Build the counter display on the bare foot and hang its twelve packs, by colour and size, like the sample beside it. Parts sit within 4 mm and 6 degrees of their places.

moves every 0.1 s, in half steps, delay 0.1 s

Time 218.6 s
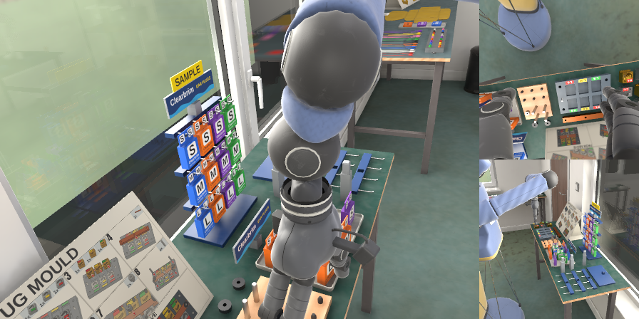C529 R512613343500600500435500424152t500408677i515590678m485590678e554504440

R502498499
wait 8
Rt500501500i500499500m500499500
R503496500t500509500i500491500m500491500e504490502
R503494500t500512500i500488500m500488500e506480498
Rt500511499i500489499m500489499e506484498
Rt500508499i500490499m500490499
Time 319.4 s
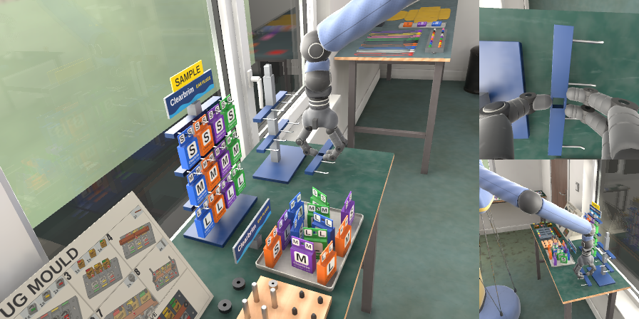C529 R551659522503600498587497450020t500477657i515520660m485520659e634511493

R504402495
R504394492502498499500
R498390494e517446510
R494390495e509446509
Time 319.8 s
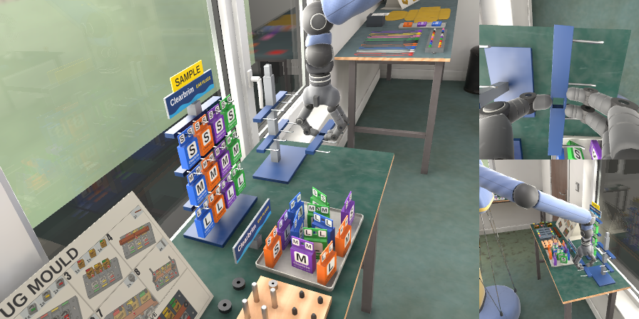C529 R552638521502600500587498451020t500477657i515520660m485520659e641501497

R489392498499498498500e497452507
R484392502e495454504
R477392506e484452502
R474394509500498497500
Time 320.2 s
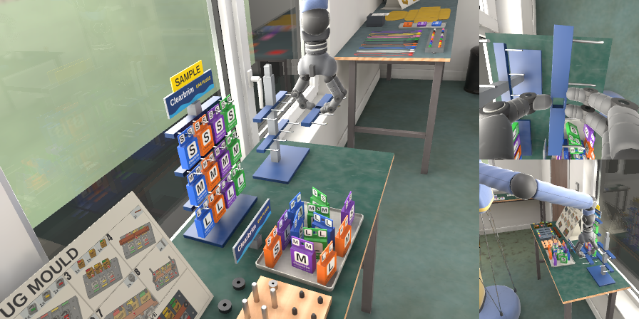C529 R549615522502600500587498451020t500477657i515520660m485520659e644489498

R469396508
R461400511e456444494
R452408515e440422489
R442414522502498499500e419410480
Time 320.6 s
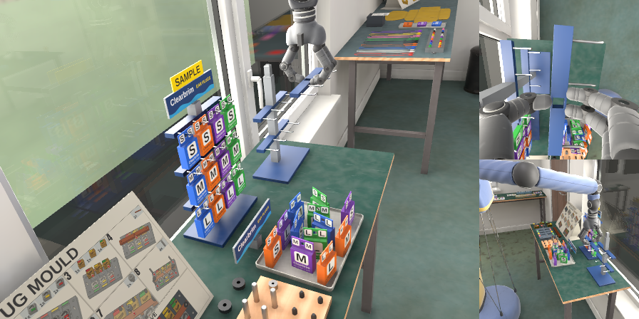C529 R541594524503600500588497452020t500477657i515520660m485520659e640477498

R434420528e407426474
R431432528e410462474
R448468520e429492480
R472498513502498499500e453510487
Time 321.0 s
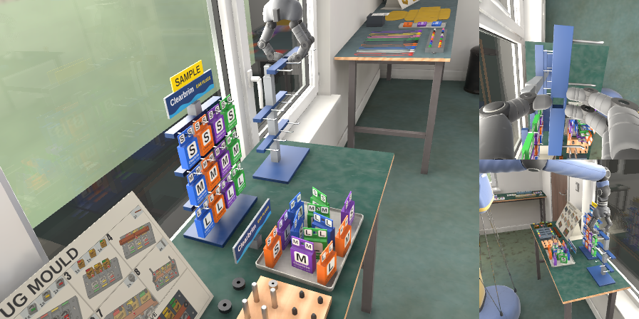C529 R527579530504600500588497453020t500477657i515520660m485520659e623461493

R491504504i500490495m500491497
hold
hold
hold
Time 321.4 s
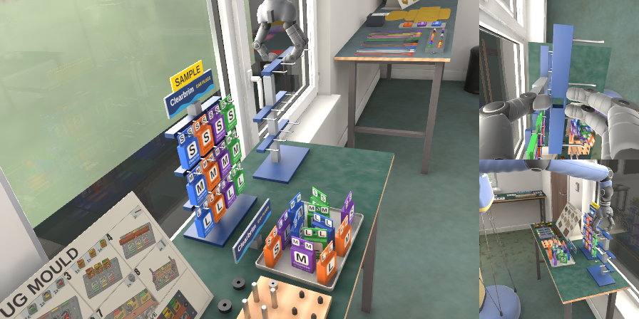C529 R525580532504600500588496453020t500477657i515520660m485520660e618461492

hold
R499496496
hold
hold
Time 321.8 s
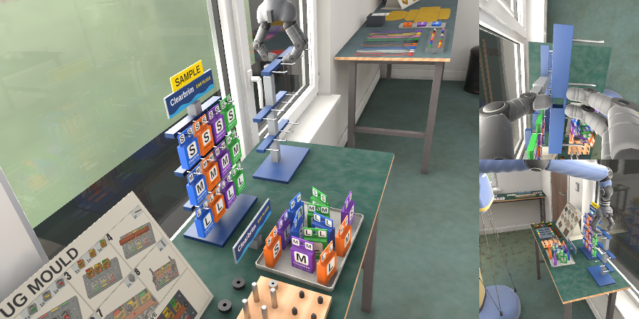C529 R524580532504600500588496454020t500477657i515520660m485520660e618461492

R499496498
R480496507498500501500
R460498516497500502500
R452500520497498502500
R460498516497498502500
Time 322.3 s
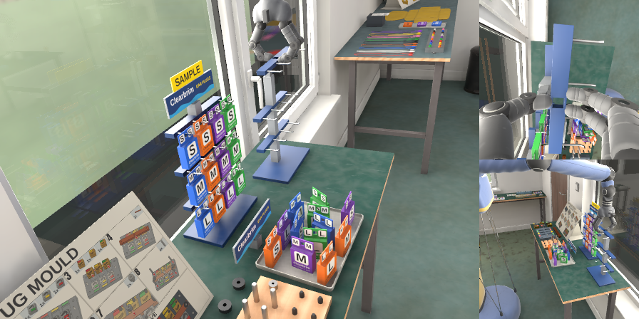C529 R520580534503600499589496454020t500477657i515520660m485520660e612463490

R479494508
hold
R505496496501500502500
hold
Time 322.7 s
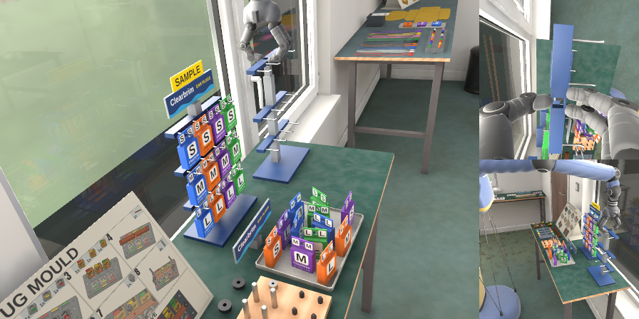C529 R514581537503600497589496454020t500477657i515520660m485520660e606464487

hold
hold
hold
Rm500490495
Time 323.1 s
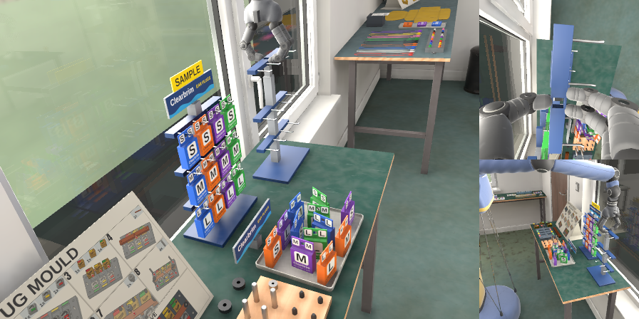C529 R515581537502600497589497454020t500477657i515520660m485520660e606464487

hold
hold
hold
hold
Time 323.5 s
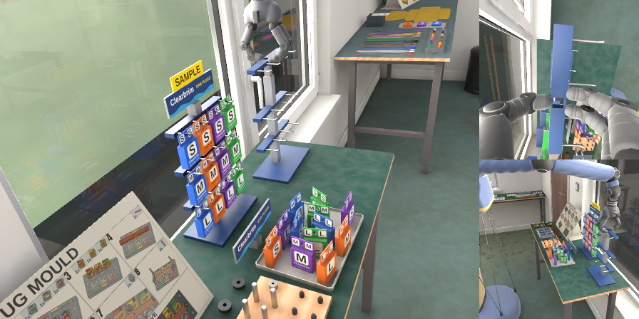C529 R515581537502600497589497454020t500477657i515520660m485520660e606464488

R502500496
R502506496
R502508496
R502506496
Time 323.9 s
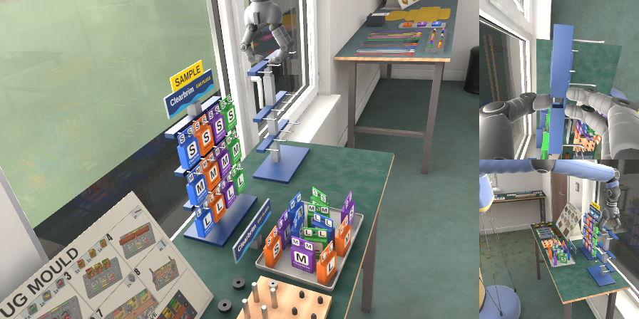C529 R515582537502600497589497454020t500477657i515520660m485520660e606465488

R502506496
R502506496
R502506496
R502506496
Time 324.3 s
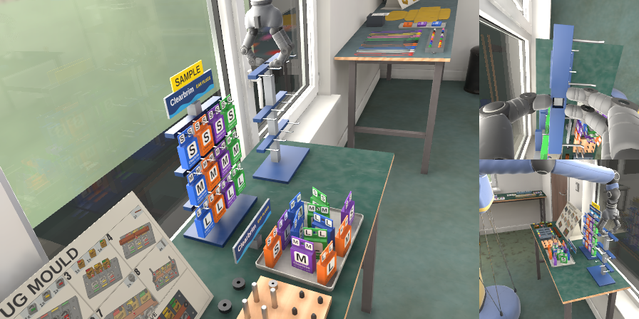C529 R515585537502600497589497454020t500477657i515520660m485520660e606466488

R502508496
R502508496
R502506496
R502506496
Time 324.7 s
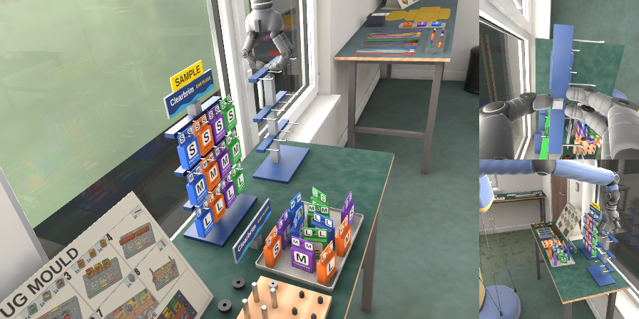C529 R515587537502600497589497454020t500477657i515520660m485520660e606468488

R502508496
R502508496
R500508497
R499506496
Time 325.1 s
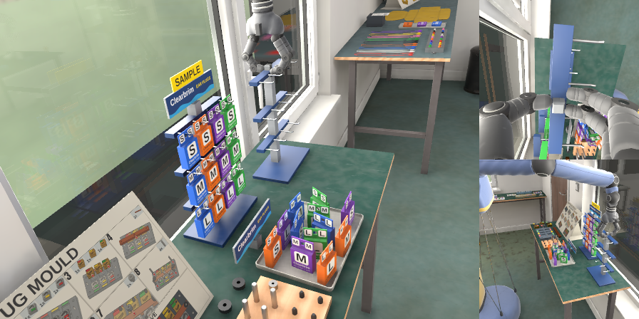C529 R515590537502600497589497454020t500477657i515520660m485520660e606469488

R501506494
hold
R502498496
R500496497
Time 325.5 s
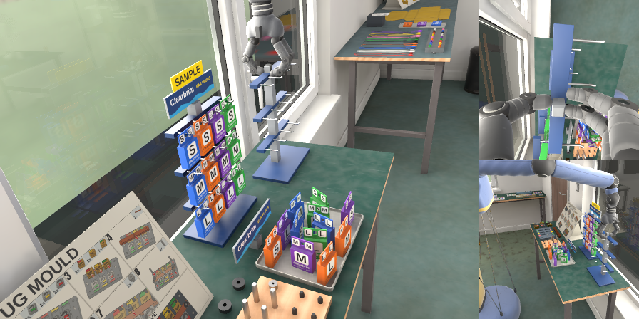C529 R515591537502600497589497454020t500477657i515520659m485520660e605470488

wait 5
Rt500505498i500495498m500495498
Rt500500499i500499500m500499500
Rt500499500i500501500m500501500
Rt500498500i500503500m500503500
Rt500497500i500504500m500504500
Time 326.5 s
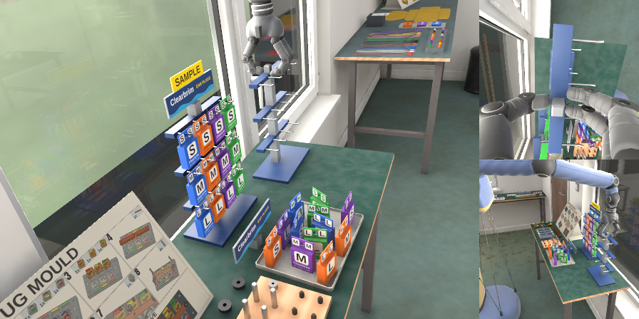C529 R515591537502600497589497454023t500475658i515521660m485521660e605470488

Rt500496501i500504500m500504500
Rt500498500i500503500m500504500
Rt500499500i500502500
hold
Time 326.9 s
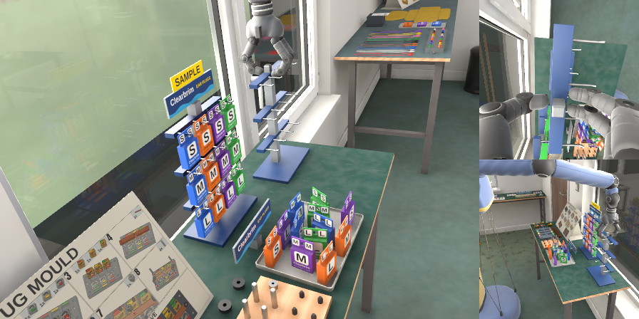C529 R515591537502600497589497454031t500472658i515525660m485526660e605471488

Rt500500501i500501500
R502480496t500497501i500504500m500503500
R502450496
R502432496
R504434495
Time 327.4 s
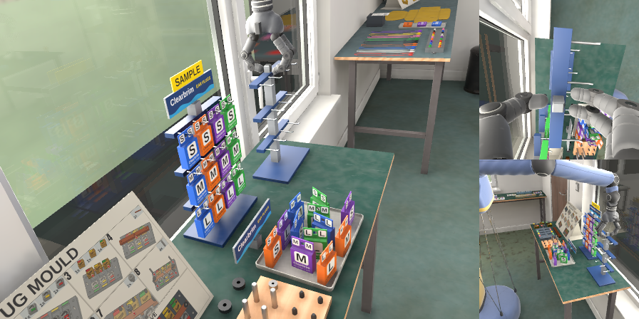C529 R515587537502600497589497455036t500470659i515529660m485528660e606468488

R502452496
hold
R500494497
R500498497
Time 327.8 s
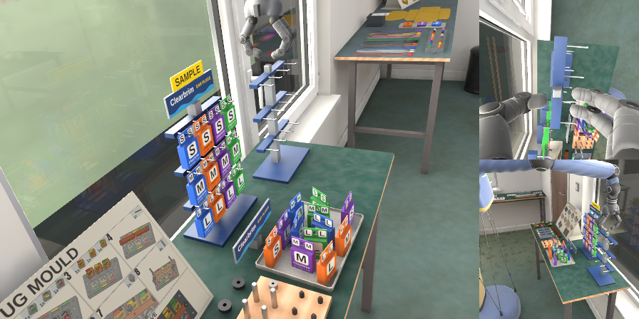C529 R515577537502600497589497455038t500469659i515530660m485529660e607463488

hold
hold
hold
R503494493
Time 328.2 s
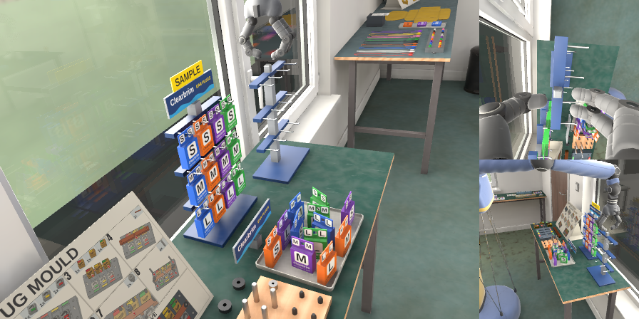C529 R515577537502600497589497455038t500469659i515530660m485529660e607463488

hold
hold
hold
Rt500498502i500502502m500503502
Rt500489511i500515512m500515512
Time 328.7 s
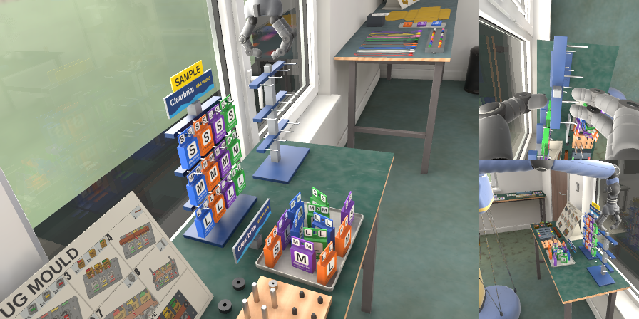C529 R515577537502600497589497454038t500469659i515530660m485529660e607463488

Rt500464520i500537519m500537519
Rt500451516i500546515m500546515
Rt500458507i500539506m500539506
hold
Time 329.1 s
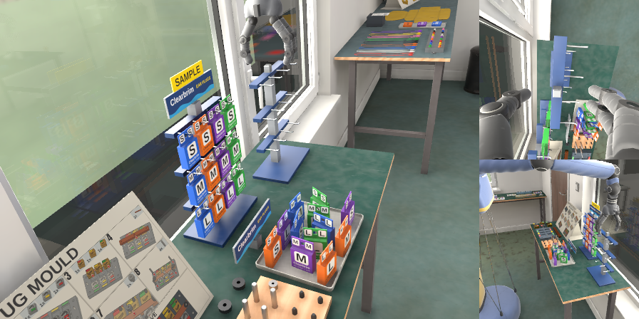C529 R515577537502600497589497454122t500427679i515571680m485571680e607463488

Rt500487497i500511499m500512498
Rt500493498i500507499m500507499
Ri500505499m500505499
hold
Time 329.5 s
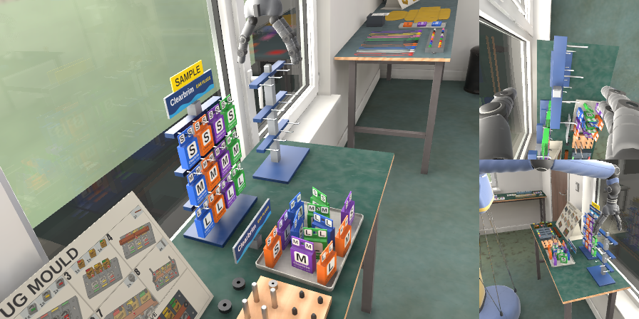C529 R515577537502600497589497454152t500409677i515589678m485589678e607463488

R505494486t500509500i500491500m500491500
R509490469t500512500i500488500m500488500
R514486458t500511500i500489500m500489500
R515484452t500509499i500489499m500490499e514490505
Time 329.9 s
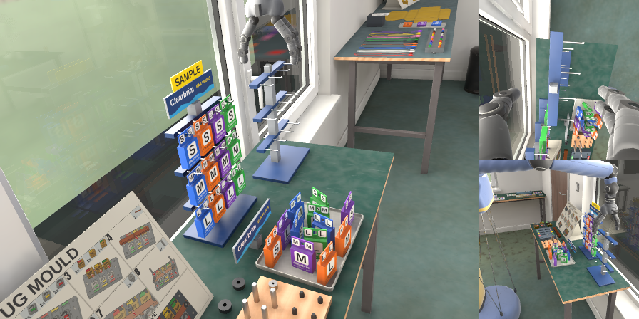C529 R517576533502600497589497454139t500418677i515580679m485580679e610462489

R516486451499500498500t500507500i500489500m500489500e513476501
R516484447t500506500i500489500m500489500e513476501
R516484444t500506500i500488500m500489500e517484503
R518486443t500507500i500488500m500489500
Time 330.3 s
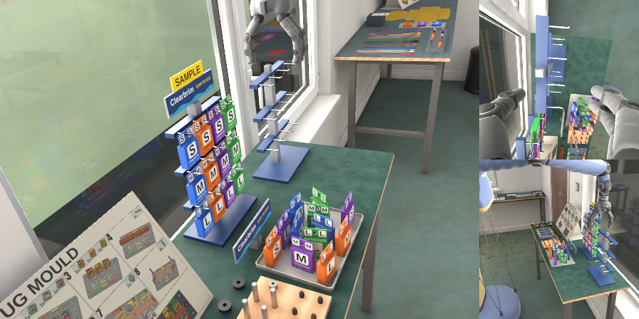C529 R520573523502600498589497454117t500427677i515567678m485567678e617456490

R518486443499500498500t500508500i500488500m500489500
R517488441t500508500i500488500m500488500
R512490442t500509500i500488500m500488500
R511494440499500498500t500509500i500488500m500488500
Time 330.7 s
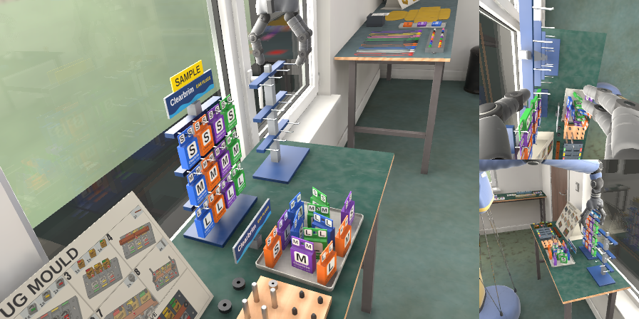C529 R524571511503600498589496454094t500436677i515552678m485553678e623453492

R510496439t500509500i500488500m500488500
R507500438t500509500i500488500m500488500
R504504440499500498500t500509500i500488500m500488500
R502508442498500497500t500511500i500488500m500488500
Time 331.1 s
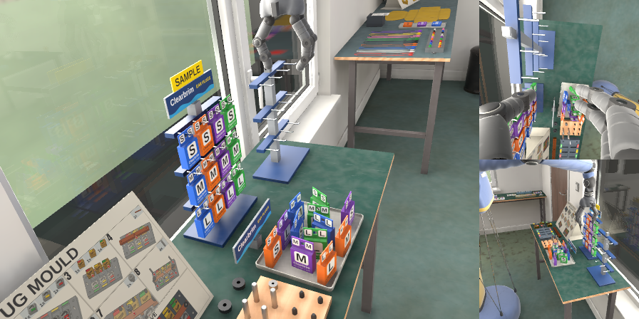C529 R525572498503600498589496454068t500447677i515538678m485539678e626453493

R499510441t500512500i500488500m500487500
R498512442t500512500i500488500m500487500e486506498
R496516444t500513500i500494500m500494500
R495520445t500513500i500495500m500494500
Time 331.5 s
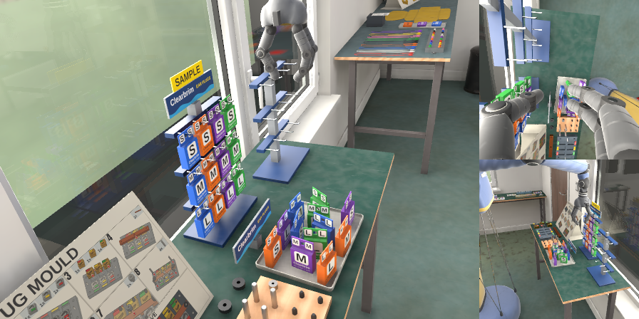C529 R525575486505600497589495454040t500462677i515523678m485524678e624454492

R492524444499500498500t500513500
R489524447t500503499i500497499m500497499
R487526448t500508497i500493498m500493498
R486528451t500502499i500499499m500499499
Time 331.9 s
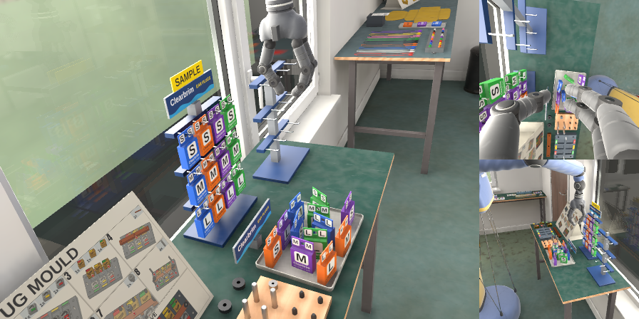C529 R523580475505600497589494454024t500473677i515520678m485520678e620457492

R486530453499500498500t500509498i500496499m500495499
R484530455t500512497i500493498m500492498
R483534456t500513496i500491497m500491497e466520490
R481536457t500496502i500505501m500505501
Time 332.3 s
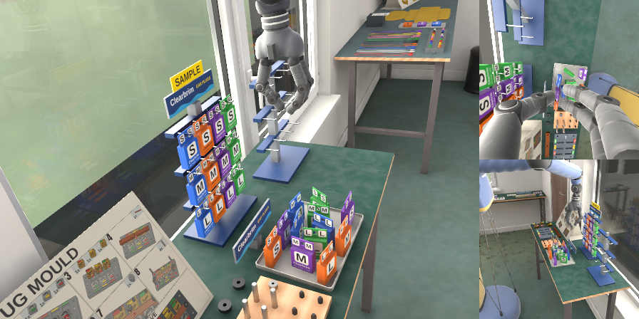C529 R520588465506600496589493454006t500485674i515513676m485513676e613461490

R479536461i500508503
R480536462499502498500m500509503
R479538464
R477540468
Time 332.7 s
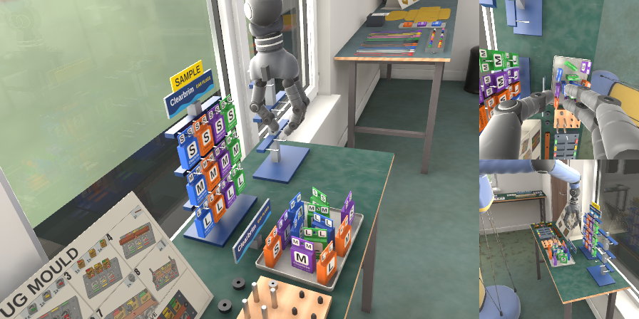C529 R515597457507600496588492454018t500479676i515519678m485519678e605466487

R475542469i500501500
R475542472
R473540473500500500500
R474542474
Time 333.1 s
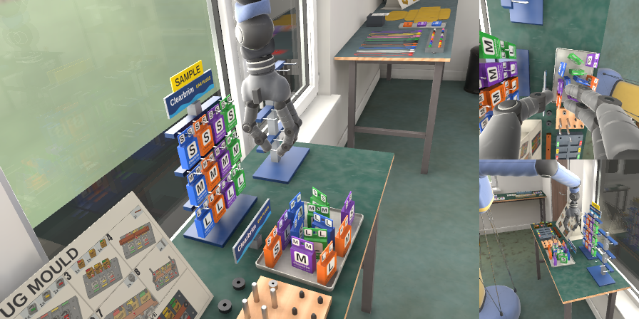C529 R510606451508600496588491454019t500478676i515520678m485520678e597473484

R474542477
R474544477500500500500e460530479
R472542478
R474544477
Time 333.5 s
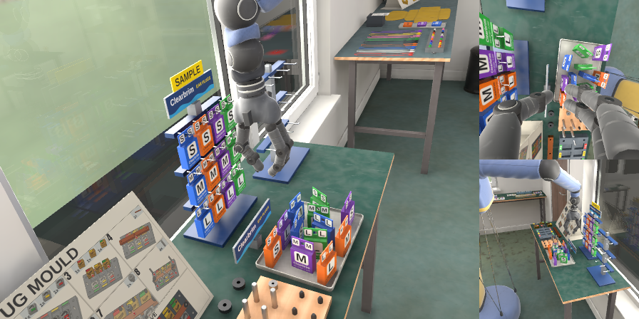C529 R503616447508600495588490454019t500478676i515520678m485520678e589479480

R472544476500500500500
R472542478
R472544478e467546475
R472542478e470552475
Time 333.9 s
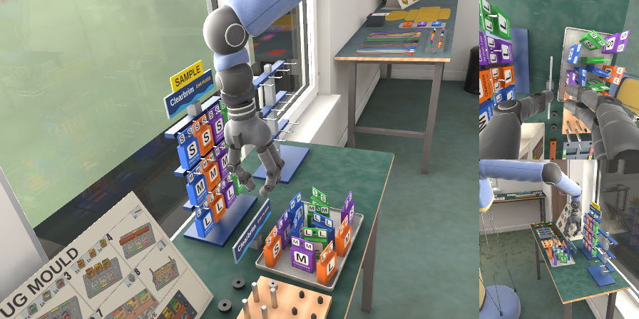C529 R497627442509599495588490454019t500478676i515520678m485520678e581487474

R478542479
R487536485
R491532491
R495530494500500500500
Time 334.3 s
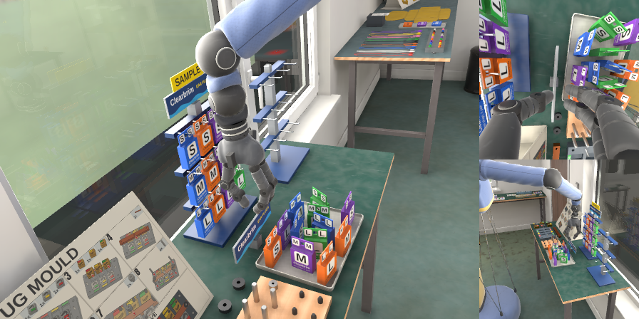C529 R493636439509599495588490454019t500478676i515520678m485520678e576495470

R498524494
hold
R498498497
hold
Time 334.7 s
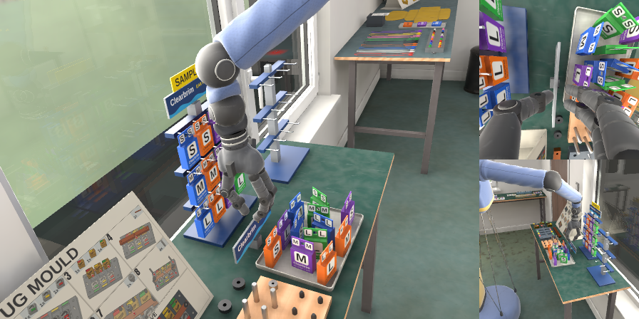C529 R492640439509599495588489454019t500478676i515520678m485520678e574499468

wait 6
R500498500
hold
hold
hold
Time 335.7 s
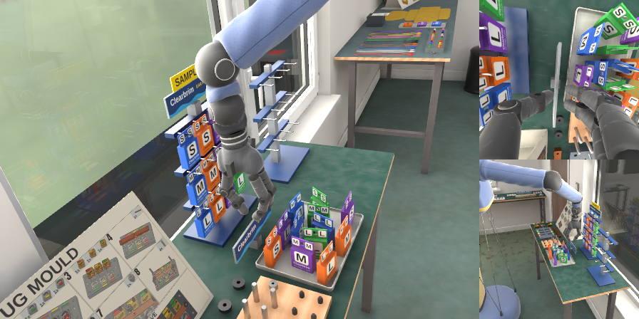C529 R492640439509599495588490454019t500478676i515520678m485520678e574499468

R498520501
R495542504
R497548502502502499500
R498538501
